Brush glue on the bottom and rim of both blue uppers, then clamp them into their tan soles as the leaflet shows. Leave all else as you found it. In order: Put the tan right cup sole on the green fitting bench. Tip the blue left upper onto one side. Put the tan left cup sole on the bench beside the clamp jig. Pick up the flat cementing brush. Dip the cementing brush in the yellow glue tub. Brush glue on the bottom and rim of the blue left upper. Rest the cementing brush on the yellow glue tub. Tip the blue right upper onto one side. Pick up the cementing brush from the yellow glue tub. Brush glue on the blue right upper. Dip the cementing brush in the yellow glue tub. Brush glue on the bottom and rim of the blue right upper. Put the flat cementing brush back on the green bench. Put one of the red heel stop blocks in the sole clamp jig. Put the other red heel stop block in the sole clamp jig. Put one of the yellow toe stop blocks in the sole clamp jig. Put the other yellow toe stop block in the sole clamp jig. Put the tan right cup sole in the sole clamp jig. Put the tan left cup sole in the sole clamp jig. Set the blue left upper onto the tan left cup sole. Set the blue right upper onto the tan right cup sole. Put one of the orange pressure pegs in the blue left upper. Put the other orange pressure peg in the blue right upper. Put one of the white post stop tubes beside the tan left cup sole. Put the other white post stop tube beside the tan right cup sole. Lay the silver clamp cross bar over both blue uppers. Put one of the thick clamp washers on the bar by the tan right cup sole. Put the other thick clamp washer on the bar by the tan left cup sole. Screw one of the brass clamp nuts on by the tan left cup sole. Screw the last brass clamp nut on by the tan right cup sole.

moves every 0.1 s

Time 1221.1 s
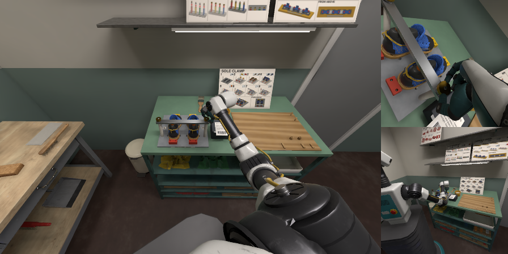C545 R521641404500600499450500587014t517527607i518567608m507544570r490542562l479541555e555615310 E470545

Rt501498499i499502499
Rt500496500i499504500
Rt499497500i501504500
R499498499t494499500i506501500
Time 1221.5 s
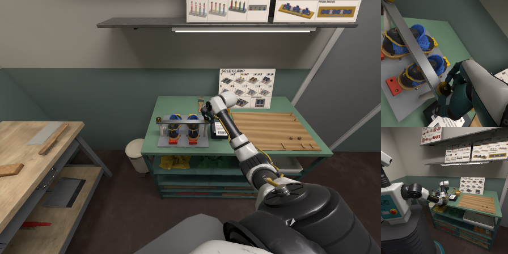C545 R521641404500600499450500587019t517523607i518570608m507544570r490542562l479541555e555615310 E470545

Rt490501500i511498500
Rt488503500i512496500
Rt491504500i508495500
Rt497506499i501494499
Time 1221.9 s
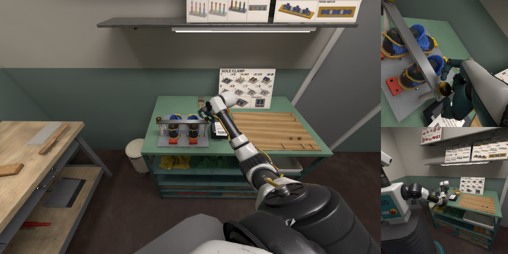C545 R521642404500600499450501587015t504526607i531567608m507544570r490542562l479541555e555615310 E470545

Rt503509499i496491498
Rt506510498i495491497
Rt507507499i496493498
Rt507506498
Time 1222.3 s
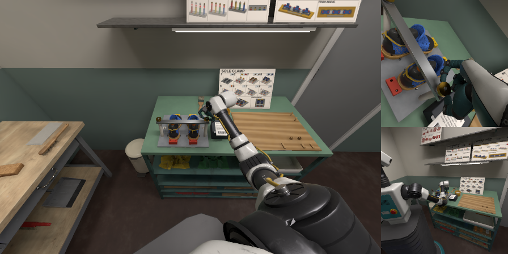C545 R521641404500600499450500587009t505530607i529563608m507544570r490542562l479541555e555615310 E470545

Rt508506498i495494497
Rt508506497i494494496
Rt509505497i494494496
Rt509505496i494493496
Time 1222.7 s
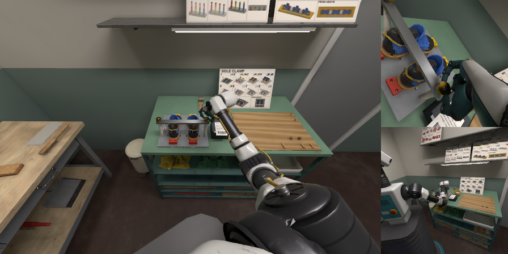C545 R521641404500600499450500587012t509529608i525566609m507544570r490542562l479541555e555615310 E470545

Rt508506496i494492496
Rt507506496
Rt505507496
Rt501498499i498500499
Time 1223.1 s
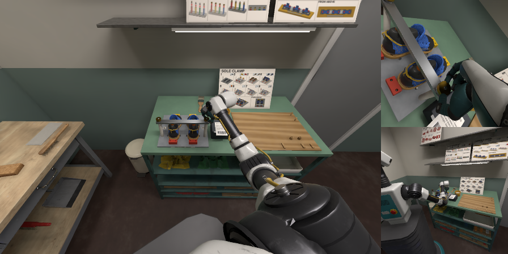C545 R521642404500600499450500587014t517527607i518567608m507544570r490542562l479541555e555615310 E470545

Rt501497499i499504499
Rt500496500i500504500
Rt496498500i504503500
Rt491500500i509500500
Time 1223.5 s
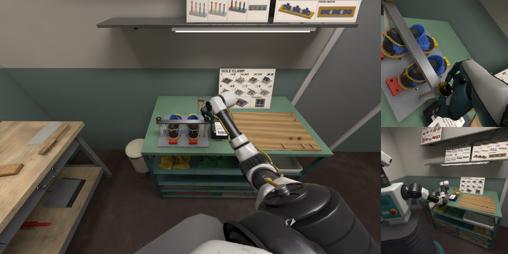C545 R521642404500600499450500587019t516523607i518571608m507544570r490542562l479541555e555615310 E470545

Rt488502500i512497500
Rt489503500i510496500
Rt495505500i504494500
Rt501508499i498492498
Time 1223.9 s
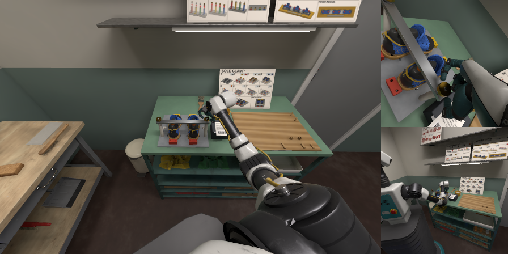C545 R521642404500600499450501587014t503526607i531566608m507544570r490542562l479541555e555615310 E470545

Rt505510498i495490497
Rt507508499
Ri496493498
Rt507506498i495494497
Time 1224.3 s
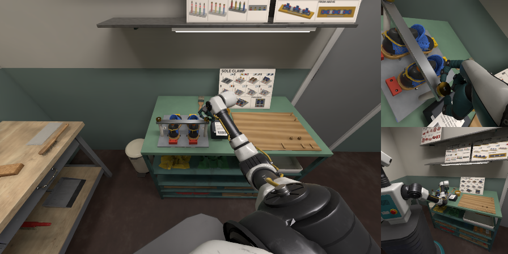C545 R521641404500600499450500587009t505530607i529564608m507544570r490542562l479541555e555615310 E470545

Rt508506497i494494496
Rt509506497i494494496
Rt509506496i494493496
Rt509506496i495492496
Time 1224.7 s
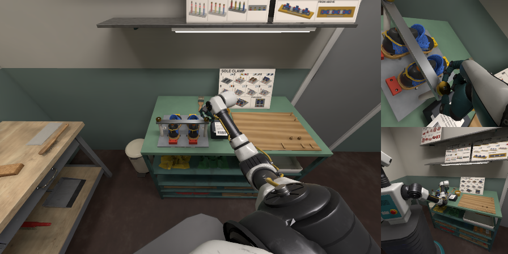C545 R521641404500600499450501587012t511528608i524567609m507544570r490542562l479541555e555615310 E470545

Rt507506496i495491496
Rt506507496i497491496
Rt502499499i498499499
Rt501498499i500502499
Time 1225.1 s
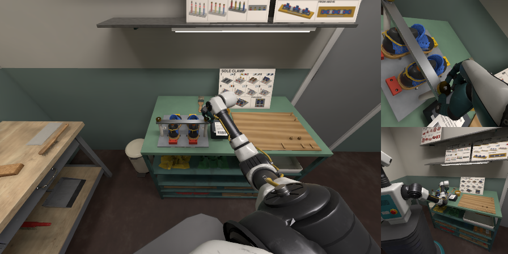C545 R521642404500600499450500587014t517526607i517567608m507544570r490542562l479541555e555615310 E470545

Rt500496499i500504499
Rt498497500i502504500
Rt493499500i507501500
Rt488502500i511498500
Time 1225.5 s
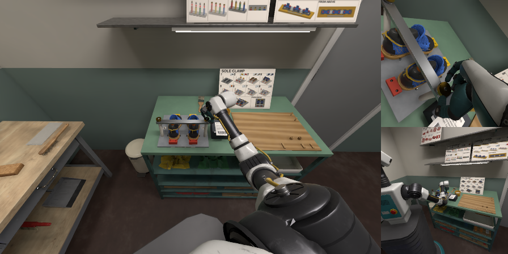C545 R521642404500600499450500587020t515523607i520571608m507544570r490542562l479541555e555615310 E470545

Rt487503500i511496500
Rt492504500i507495500
Rt499507499i501493499
Rt505510499i496491498
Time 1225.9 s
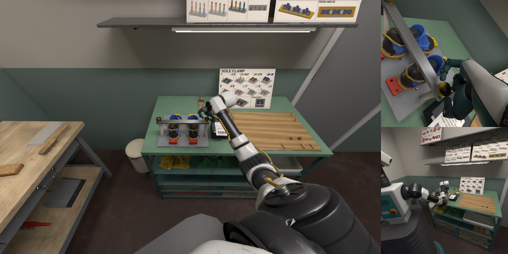C545 R521642404500600499450501587012t503527606i531565607m507544570r490542562l479541555e555615310 E470545

Rt506510498i495491497
Rt507506499
Ri495494497
Rt508505498i494494497
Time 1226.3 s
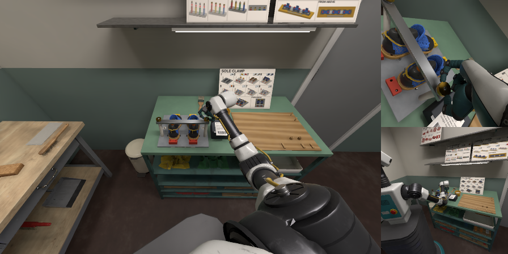C545 R521641404500600499450500587010t506530607i529564608m507544570r490542562l479541555e555615310 E470545

Rt508505497
Rt509505496i494493496
Rt509505496i494493496
Rt508506496i494492496
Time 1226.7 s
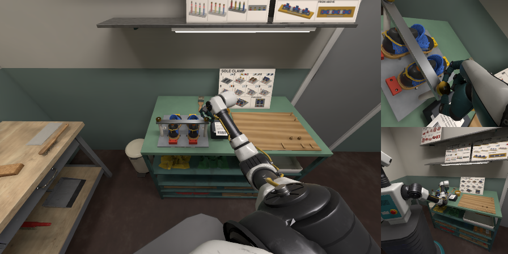C545 R521641404500600499450500587013t513528608i522567609m507544570r490542562l479541555e555615310 E470545

Rt506506496
Rt504507497
Rt501498499i499501499
Rt501496499i499504499
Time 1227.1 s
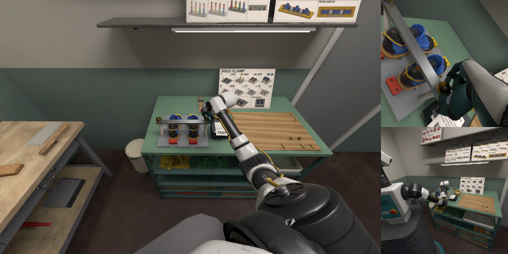C545 R521642404500600499450500587014t517526607i518567608m507544570r490542562l479541555e555615310 E470545

Rt500497500i501504500
R499498499t495498500i505503500
Rt490501500i510499500
Rt487502500i512496500
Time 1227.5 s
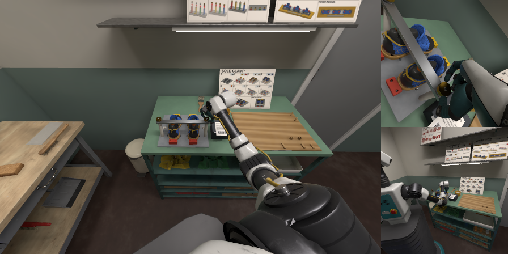C545 R521642404500600499450501587019t512523607i523570608m507544570r490542562l479541555e555615310 E470545

Rt490504500i509495500
Rt496506499i502494499
Rt503509499i497492498
Rt506510498i495491497
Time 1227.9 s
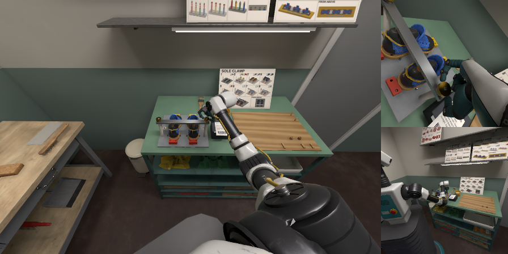C545 R521642404500600499450501587010t504529606i530563607m507544570r490542562l479541555e555615310 E470545

Rt507507499i496493498
hold
Rt508505498i495493497
Rt508505497i494494496
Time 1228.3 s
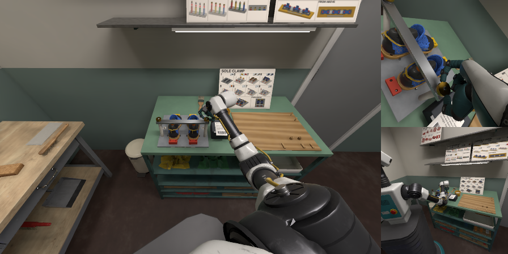C545 R521641404500600499450500587010t506530607i529564608m507544570r490542562l479541555e555615310 E470545

Rt508505497i493494496
Rt509505496i494493496
Rt508506496i494492496
Rt508506496
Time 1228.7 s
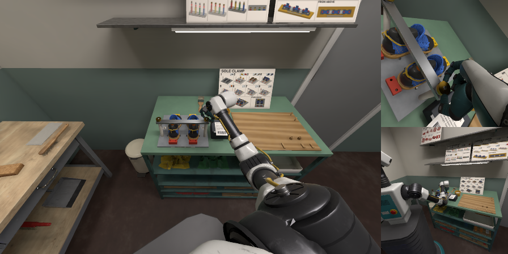C545 R521641404500600499450500587013t514528608i521567609m507544570r490542562l479541555e555615310 E470545

R498499499i497491496
Rt501498499i498500499
Rt500497499i499503499
Rt500496500i500504500
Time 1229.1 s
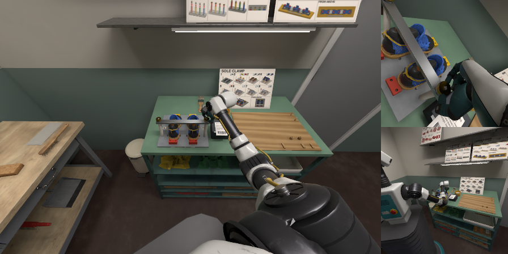C545 R521642404500600499450500587016t517525607i517568608m507544570r490542562l479541555e555615310 E470545

Rt497498500i503503500
Rt492500500i508500500
Rt488502500i512497500
Rt488503500i511496500
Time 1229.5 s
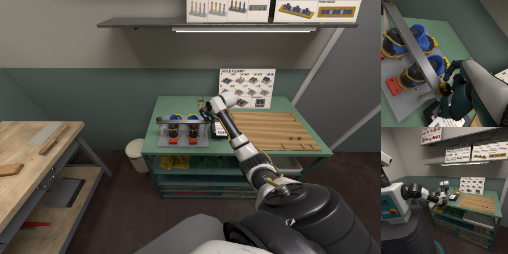C545 R521642404500600499450501587018t510524607i525569608m507544570r490542562l479541555e555615310 E470545

Rt494504500i506495500
Rt500507499i499493499
Rt505510498i495491497
Rt507508498i495492497
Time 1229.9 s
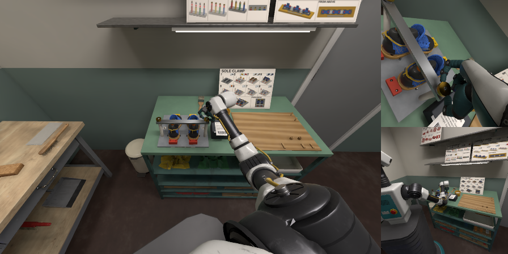C545 R521642404500600499450501587009t504529606i529563607m507544570r490542562l479541555e555615310 E470545

Rt507506499
Ri495493497
Rt507506498i495494497
Rt508505497i494494496
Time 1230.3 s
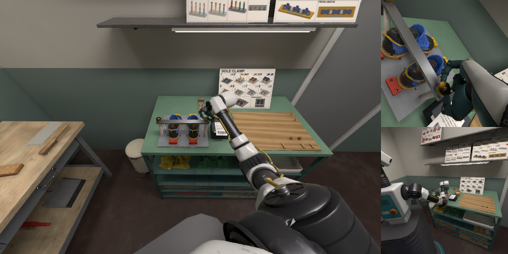C545 R521641404500600499450501587011t507529608i527565609m507544570r490542562l479541555e555615310 E470545

Rt508505497i494493496
Rt509506496i494493496
Rt508506496i495492496
hold
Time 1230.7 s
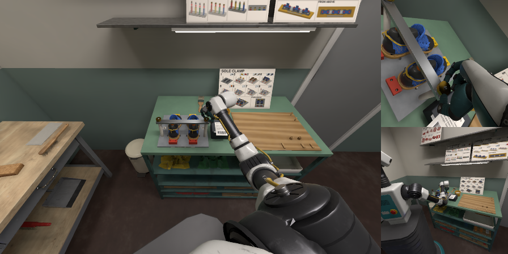C545 R521642404500600499450500587013t515528607i520567609m507544570r490542562l479541555e555615310 E470545

Rt502498499i498499499
Rt501498499i499502499
Rt501496500i500504500
Rt499498500i502504500
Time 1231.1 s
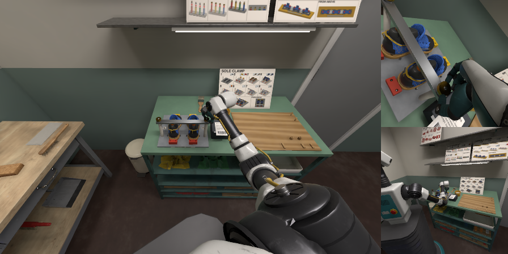C545 R521642404500600499450501587017t517524607i517569608m507544570r490542562l479541555e555615310 E470545

Rt494499500i506502500
Rt489501500i510498500
Rt487503500i511496500
Rt491504500i508495500
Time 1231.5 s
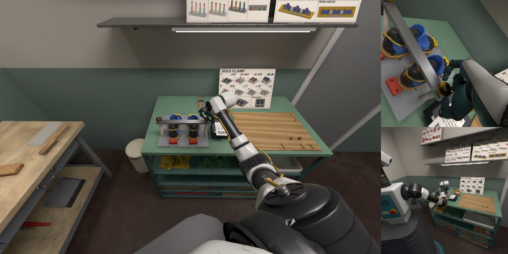C545 R521642404500600499450501587017t507524607i528569608m507544570r490542562l479541555e555615310 E470545

Rt498506499i502494499
Rt504509499i497491498
Rt506510498i495490497
Rt507507499i496493498
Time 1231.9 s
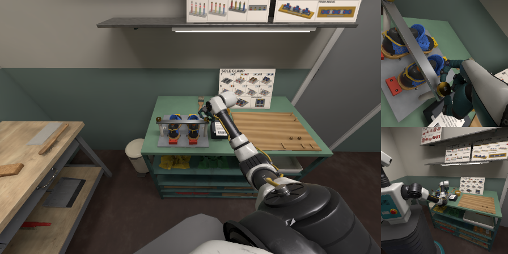C545 R521642404500600499450500587009t504530607i530563608m507544570r490542562l479541555e555615310 E470545

hold
Ri495493497
Rt506506497i495493496
Rt506506497i495493496
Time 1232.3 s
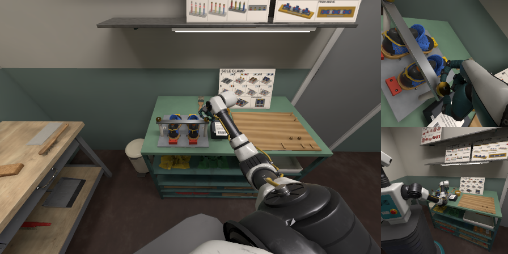C545 R521641404500600499450500587010t507529608i528564609m507544570r490542562l479541555e555615310 E470545

Rt506506497i496493496
Rt506506497i496493496
hold
hold
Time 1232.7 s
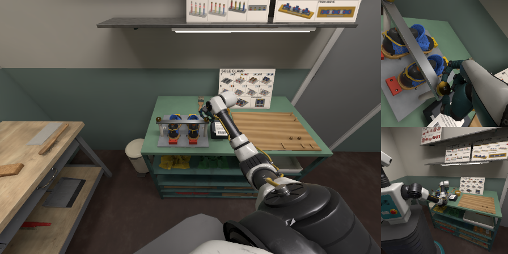C545 R521641404500600499450500587011t509529608i526566609m507544570r490542562l479541555e555615310 E470545

Rt503505497i498493497
Rt500501498i500498498
Rt498497499i501503499
Rt499496499
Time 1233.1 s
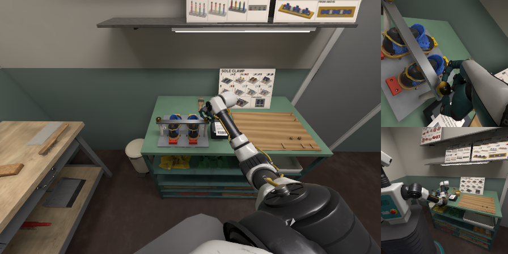C545 R521642404500600499450501587013t508528607i526566608m507544570r490542562l479541555e555615310 E470545

Rt502496500i498504500
Rt506497500i494503500
Rt508498500i492502500
Rt499500500i501500500
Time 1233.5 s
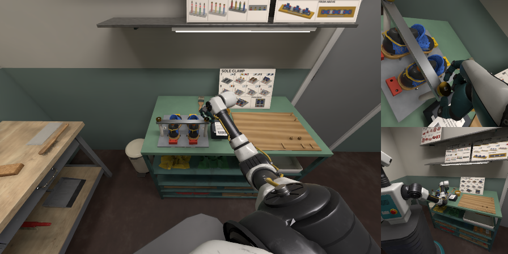C545 R521642404500600499450501587019t513523607i521570608m507544570r490542562l479541555e555615310 E470545

Rt499500500i501500500m500500501r500499501l500499501
Rt502499500i497501500m500499504r500500502l500498503
Rt505499500i494502500r500500502
Rt505505500i496495500r500499503l500499503
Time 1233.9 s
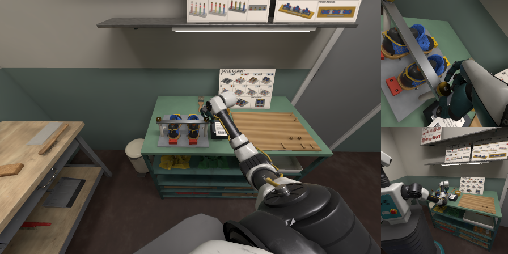C545 R521642404500600499450501587020t515522607i518571608m507544573r490542564l478539558e555615310 E470545

Ri499495500
Rt501502500i500495500
Rt500499499i500500499
Rt500502499i500497499l501500499
Rt501505498i501495498m500500497r500500497l501501498
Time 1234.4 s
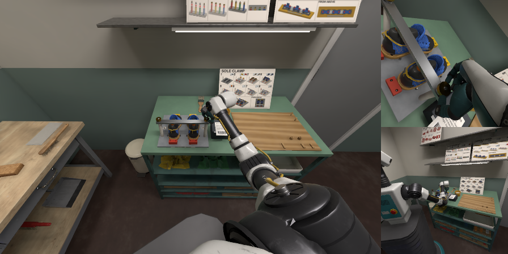C545 R521642404500600499450501587016t516524607i517567607m507543574r490540566l479539559e555615310 E470545

Rt501507498i501494498l501501497
Rm500500497r500500497
Rt500507498i501494498m500500497r500500497l501500498
Rm500500497l500500498
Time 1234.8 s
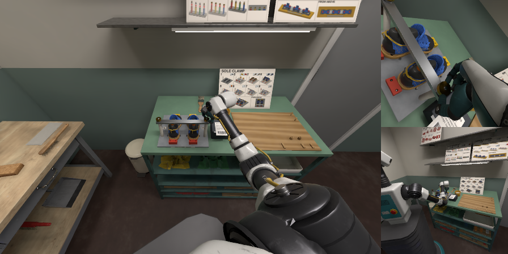C545 R521642404500600499450500587015t517525607i517567608m507544569r490541562l479540556e555615310 E470545

Rm500500497r500500497l500500498
Rm500500497r500500497l500500498
hold
Rm500500497r500501497l500501498
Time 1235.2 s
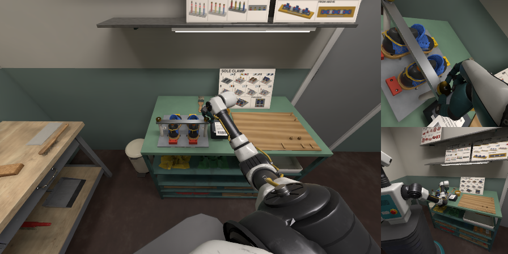C545 R521642404500600499450500587015t517525607i517567608m507544566r490540559l479540554e555615310 E470545

hold
hold
Rm500501498r500501499l500501499
hold
hold
Rr499501499l500501499
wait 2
Rt501505498i501495498m500500501r500500501l500500501
Rt500499500i500503500m500500502r500499502l500499502
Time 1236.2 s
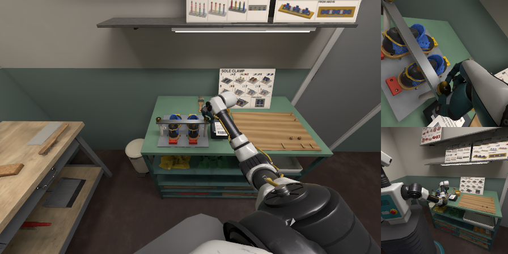C545 R521642404500600499450500587015t517525607i517567608m507545563r490543556l478542551e555615310 E470545

Rt500497500i501505500m500500503r500499503
Rt496498500i504504500l501499502
Rt491500500i509501500m500500502r500500502
Rt487502500i512497500m500500502r500500502l501500502
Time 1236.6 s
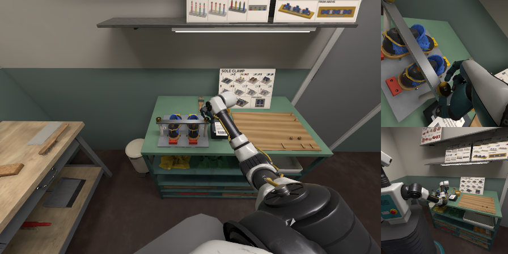C545 R521642404500600499450500587020t513523607i522571608m507545566r490542559l478541554e555615310 E470545

Rt488503500i510495500
Rt495505499i505494499m500500502
Rt501508499i498492498r500500501
Rt506510498i495490497l500500501
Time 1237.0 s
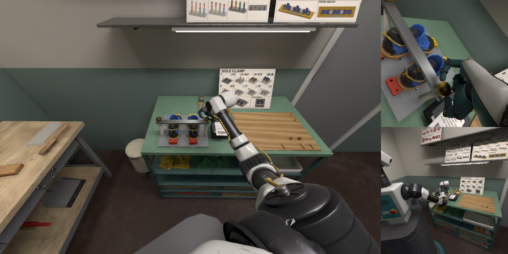C545 R521642404500600499450501587011t503528606i531564607m507545568r490542561l478541555e555615310 E470545

Rt507507499i495492498
Ri496494498
Rt507505499i495495498m500500501r500499501
Rt508505498i495495497
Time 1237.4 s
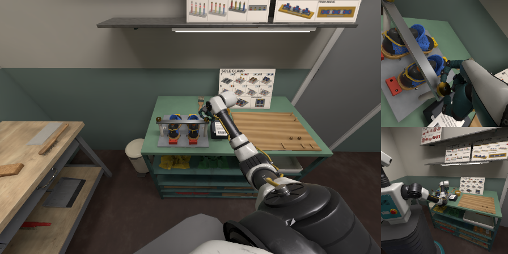C545 R521641404500600499450500587009t506530607i528563608m507545568r490541561l478541556e555615310 E470545

Rt508505497i494495497
Rt508505497i494494497
Rt508505496i494493496
Rt508505496
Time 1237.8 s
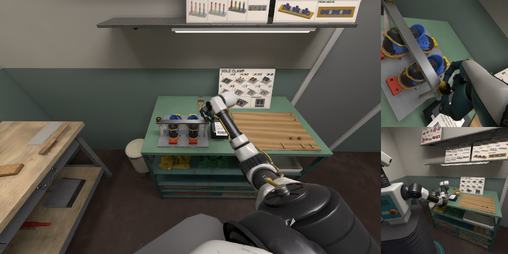C545 R521641404500600499450500587012t512528608i521567608m507545569r490541562l478541556e555615310 E470545

Rt507506497i497492497
Rt503498499i498500499
Rt502497499i499503500
Rt501496499i500505500
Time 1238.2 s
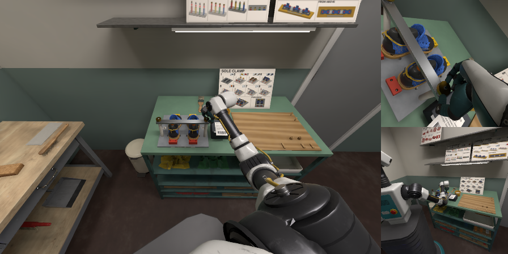C545 R521642404500600499450500587016t516525607i517568608m507545569r490541562l478541556e555615310 E470545

Rt498497500i502504500
Rt493499500i507501500
Rt488502500i511497500
Rt487503500i512495500
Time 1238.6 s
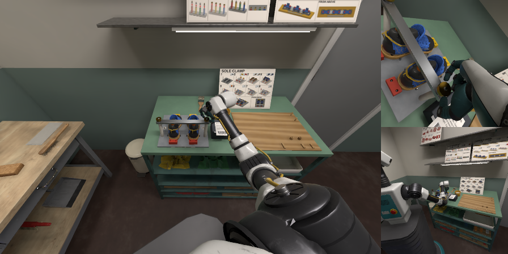C545 R521642404500600499450501587019t510523607i524571608m507545569r490541562l478541556e555615310 E470545

Rt492504500i507495500
Rt499507500i500493499
Rt505510499i496491498
Rt506510498i495491497
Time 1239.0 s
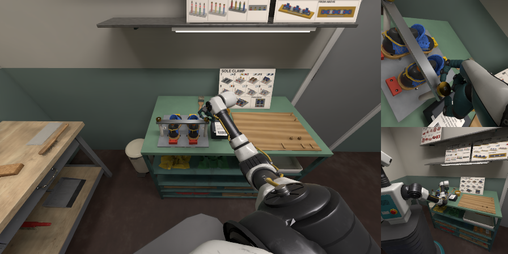C545 R521642404500600499450501587009t504530607i529563607m507545569r490541562l478541556e555615310 E470545

Rt506506499i496494498
Rt507505498
Rt508505498i495495497
Rt508505497i494495496
